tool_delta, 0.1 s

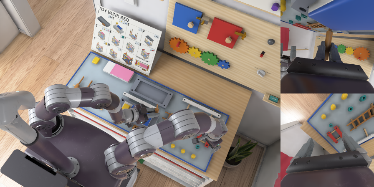R 316 1319 365, 0 100 0, -53 0 85, 94. L 74 1377 544, 87 43 26, -29 1 96, 19. Base. Camera 2188, -1 90 43, 100 1 0

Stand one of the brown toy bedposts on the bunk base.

R499500501 L502500502500500500490 B500500500
